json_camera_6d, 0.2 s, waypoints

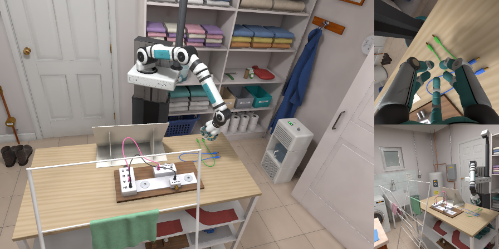R 129 72 1625, -32 51 80, 0 85 -53, 29, tips 0 -23 147, 22 -7 147, 13 18 146, -14 19 147, -21 -7 147. Base. Camera 1096, 12 -81 -57
{"arm": {"position": [0.129, 0.072, 1.625], "rotation": [0.947, 0.171, 0.271, 0.000, 0.845, -0.535], "gripper": 0.029, "thumb": [0.000, -0.023, 0.147], "index": [0.022, -0.007, 0.147], "middle": [0.013, 0.018, 0.146], "ring": [-0.014, 0.019, 0.147], "little": [-0.021, -0.007, 0.147]}, "base": [0.000, 0.000, 0.000]}

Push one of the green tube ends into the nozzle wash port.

{"arm": {"position": [0.142, 0.079, 1.658], "rotation": [0.961, -0.046, 0.274, 0.149, 0.917, -0.370], "gripper": 0.029, "thumb": [0.000, -0.022, 0.147], "index": [0.022, -0.007, 0.147], "middle": [0.013, 0.019, 0.147], "ring": [-0.014, 0.019, 0.147], "little": [-0.022, -0.007, 0.147]}, "base": [0.000, 0.000, 0.000]}
